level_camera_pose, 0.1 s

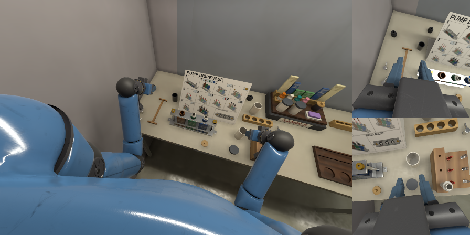R 393 644 293, 11 86 49, 97 1 -23, 36. L -141 531 515, 20 71 68, 96 0 -27, 38. Base. Head 18 58. Camera 1653, 0 85 53, 100 0 0
R598661323511586549597501477036 L465633379520571568596500473038 B500500500 E500500

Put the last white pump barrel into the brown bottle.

R609661317512587548596501473036 E499500
